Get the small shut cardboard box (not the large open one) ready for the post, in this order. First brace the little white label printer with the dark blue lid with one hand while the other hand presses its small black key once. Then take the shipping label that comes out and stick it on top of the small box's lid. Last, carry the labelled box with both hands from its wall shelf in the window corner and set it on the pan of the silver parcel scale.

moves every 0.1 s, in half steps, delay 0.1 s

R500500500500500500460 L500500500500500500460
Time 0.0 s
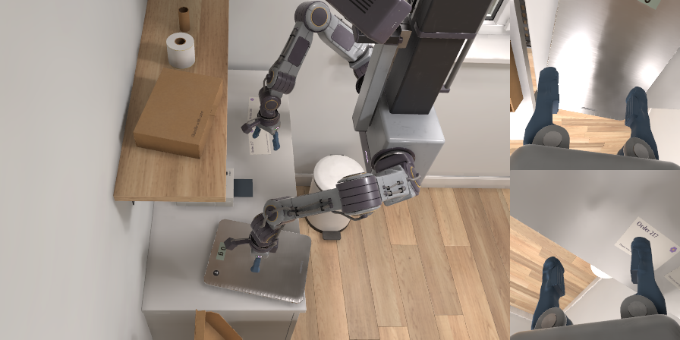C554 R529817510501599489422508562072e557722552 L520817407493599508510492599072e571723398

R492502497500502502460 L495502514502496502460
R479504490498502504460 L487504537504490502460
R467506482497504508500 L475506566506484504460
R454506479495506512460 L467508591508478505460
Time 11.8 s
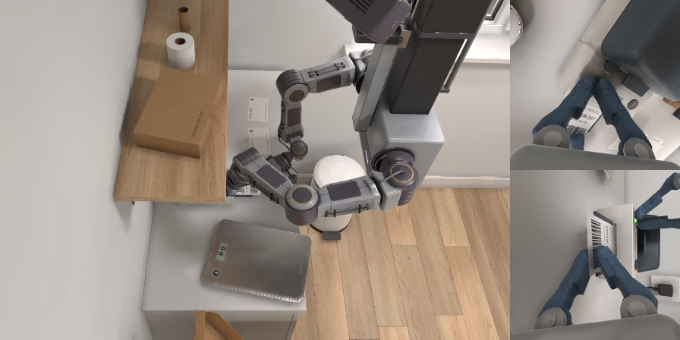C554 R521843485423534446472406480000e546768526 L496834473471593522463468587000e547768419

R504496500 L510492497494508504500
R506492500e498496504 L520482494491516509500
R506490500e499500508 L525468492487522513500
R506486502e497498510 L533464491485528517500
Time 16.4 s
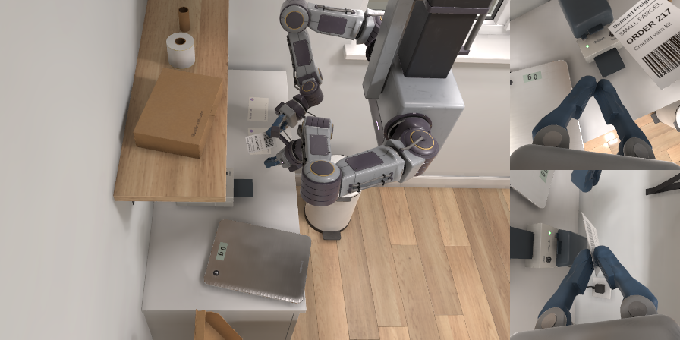C554 R528782490432534436475406477000e544719553 L527787468437575521557525578000e551721406

R500444500e500444500 L500444500e500444500
R500444500e500444498 L500444500e500444500
R500446500e500446498 L500444500e500446500
R500446500e500446500 L500444500e500446500
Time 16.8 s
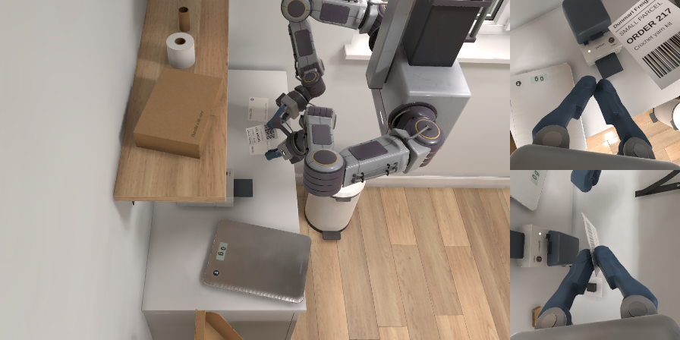C554 R528773490432534436475406477000e544709553 L527778468437575521557525578000e551712407

R500446500e500446500 L500446500e500446500
R500446500e500446500 L500446500e500446500
R500448500e500448500 L500450500e500448500
R500454500e500456500 L500454500e500454500
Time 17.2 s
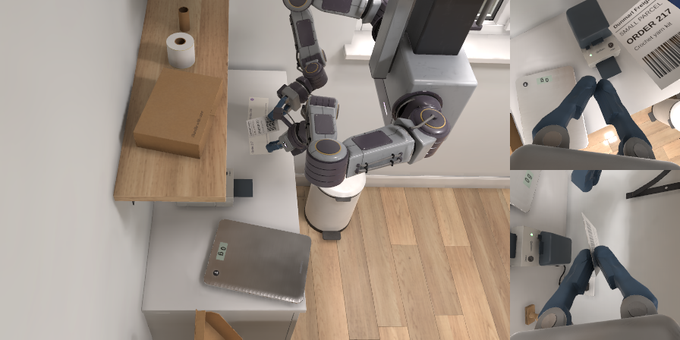C554 R528764490432534436475406476000e544701553 L527769468437575521557525578000e551703406

R500464500e498466498 L500464500e500462500
R500476500e498478498 L500476500e500474500
Le498486498
hold
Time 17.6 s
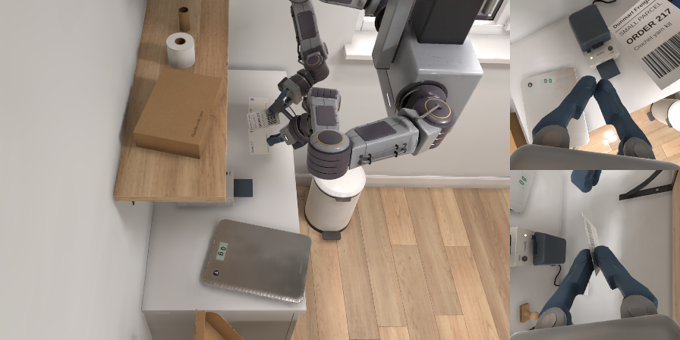C554 R528759490432534436475406476000e544696553 L527763468437575521557525578000e551698406

hold
hold
hold
B500504497
B499512492
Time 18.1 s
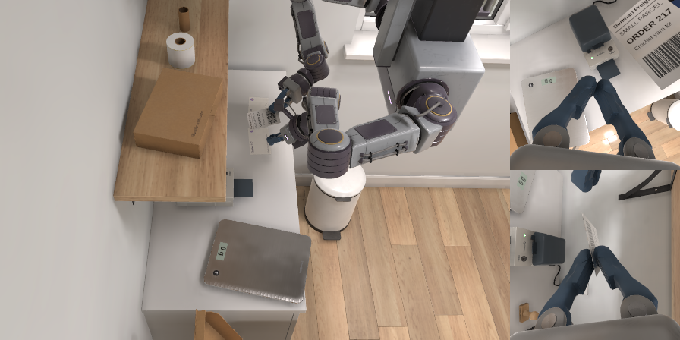C554 R528758490432534436475406476000e544696553 L527763468437575521557525578000e551698406

B499522485
B498531479
B498540473
B498548467
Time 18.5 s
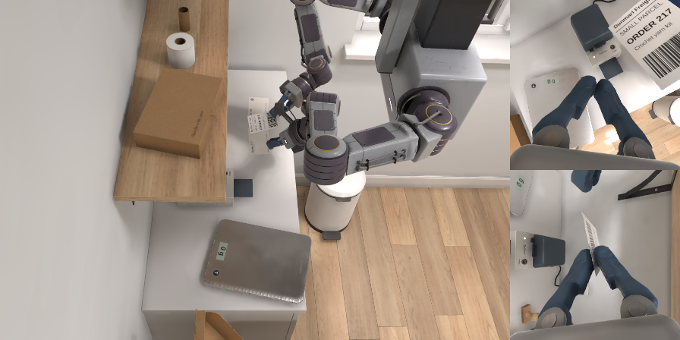C554 R529758484428534439474406478000e549696545 L527763463439575525561525575000e547698398

B498555462
B498560459
B498564456
B498567454
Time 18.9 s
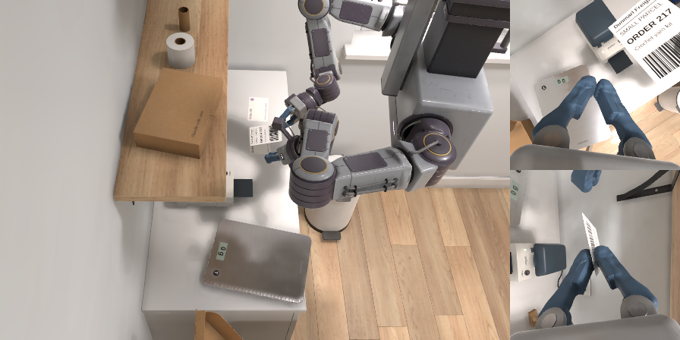C554 R530758470422534448471406481000e557696527 L525763449442575532569525568000e536698381

B498568454
B498567454
B498565455
B498562457
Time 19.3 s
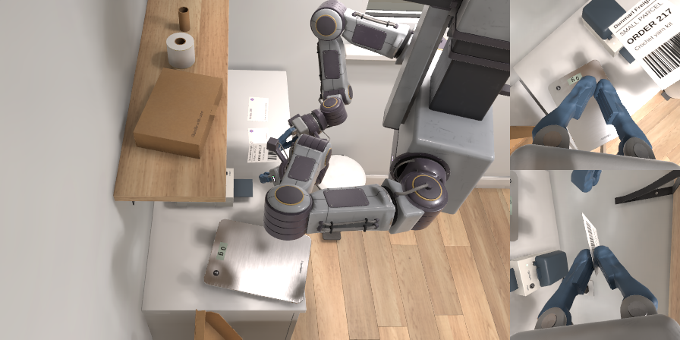C554 R528758453415534460469406485000e563696506 L521763433447575539578525557000e523698365

B498557461
B499551465
B499544469
B498536475
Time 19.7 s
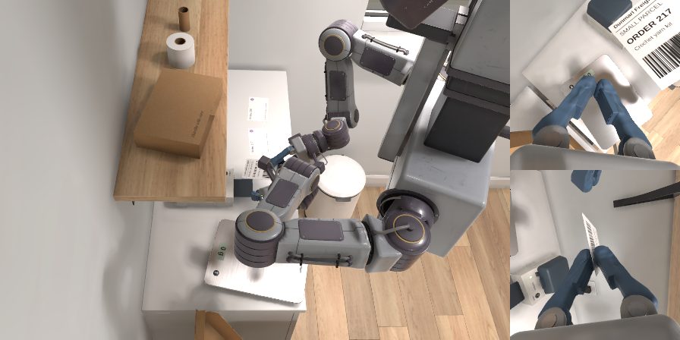C554 R525758439411534470467406489000e566696489 L515763420452575545584525548000e510698353

B498527481
B499518488
B500508494
hold
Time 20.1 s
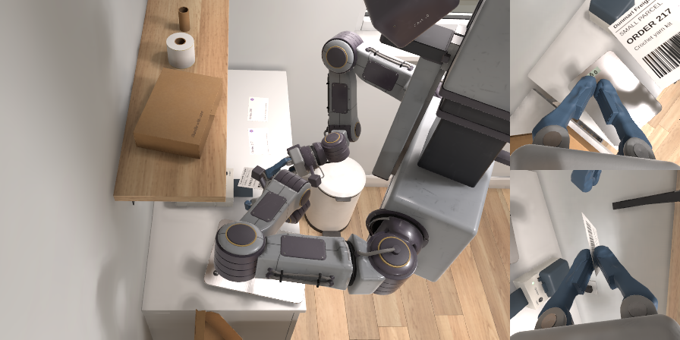C554 R523758433410534474467406491000e567696482 L513763415454575548587525543000e505698349

hold
hold
hold
hold
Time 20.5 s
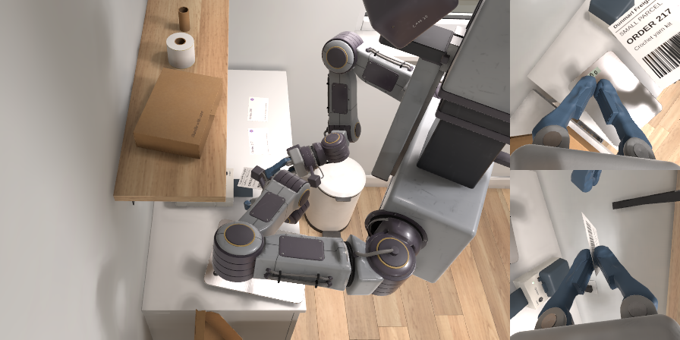C554 R524758434410534475467406491000e567696483 L513763415454575548587525543000e505698349

R500480506e511478515 L500476502500502502500
R499458514500498500500e528450528 L500448506500506504500e504448506
R498432524e540412527 L499414510498510506500e510412503
R496414530500496500500 L499394512498512506500e522390498
R497398534500496500500 L497374514497512508500e531380486
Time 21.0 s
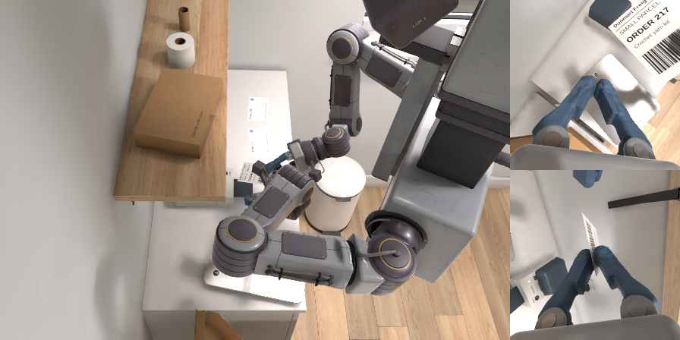C554 R523751436410534474467406491000e572684487 L513754416455574550588527540000e507686350

R497386538500496500500 L499362516497514508500
R497380542500496500500 L499356516497514508500
R497378542500496498500 L499352516497516508500e545410456
R497376542500496498500 L499352516499516508500e553414454
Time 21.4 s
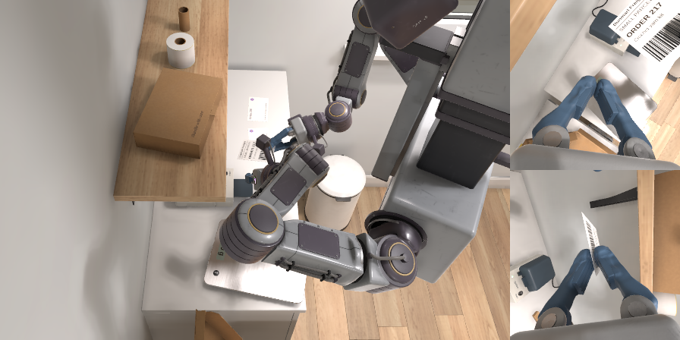C554 R523733442410534471468406490000e586658482 L513732419455573552589531533000e513669344

R495374542500496498500 L499350518499516510500e551426458
R493374545 L494352521499518510500e546442466
R487376543500496500500 L482358525499516510500e537458479
R465388539 L453380536499514508500e522474498
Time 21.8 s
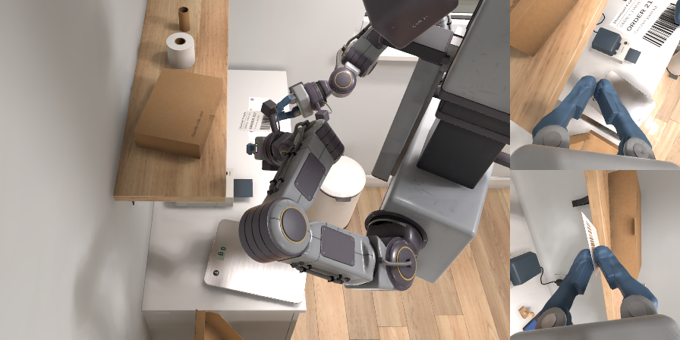C554 R522712449411534469467406489000e605643473 L512708422456571555590537524000e520659338

R438404533502496500500 L423410548498510506500e506490520
R409432523502496500500 L394446556500508504500
R389460512500496500500 L376474562500504504500
R378484503 L368494562500502504500
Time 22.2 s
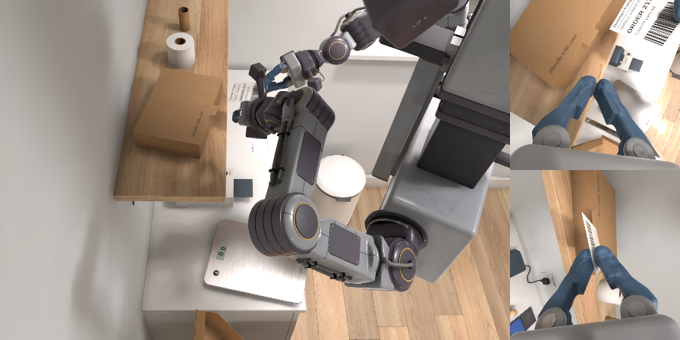C554 R511698455412535467467406488000e604641469 L500694429458571557590539518000e520658343

R373496498500498502500 L366502562500502504500
R381502497500498502500 L372504560
R391504496500498502500 L380504555502502504500
R410504497500498502500 L397504546
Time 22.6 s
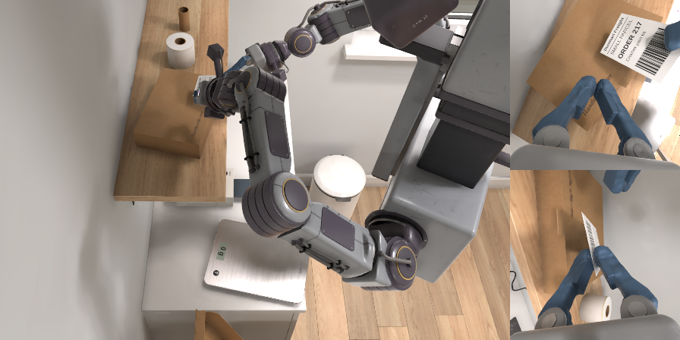C554 R491697455413535465467406487000e589648469 L479693440459571557590539517000e519661356

R425504496 L419504536
R454504498 L448504524
R476504498 L473502514500500504500
L488504505
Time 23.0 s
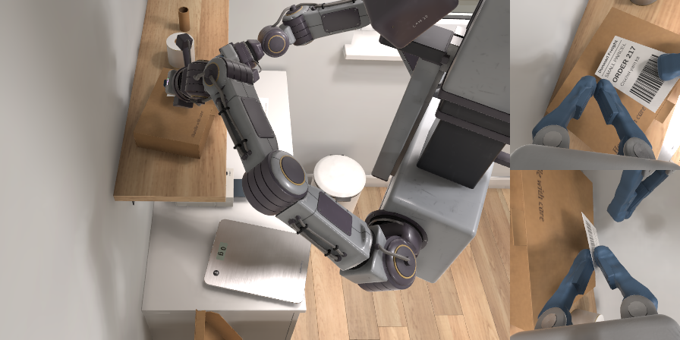C554 R480697454413535465468406487000e582652468 L467694445459570558590540516000e519664364

hold
hold
hold
hold
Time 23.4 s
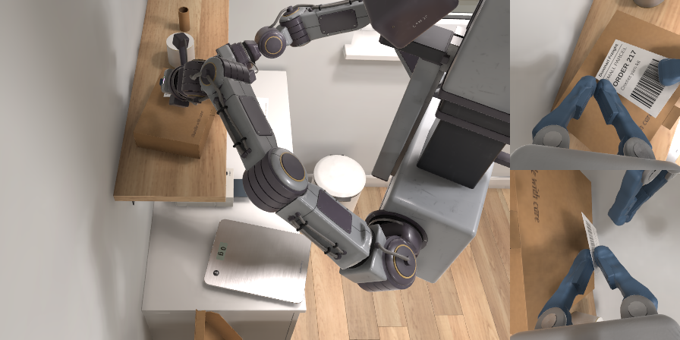C554 R480697454413535465468406487000e582653468 L466694446458570558590541516000e519664365

R496510496 L492516507
R491518493 L485532511
R487526489 L477546516
R487526487 L473552516
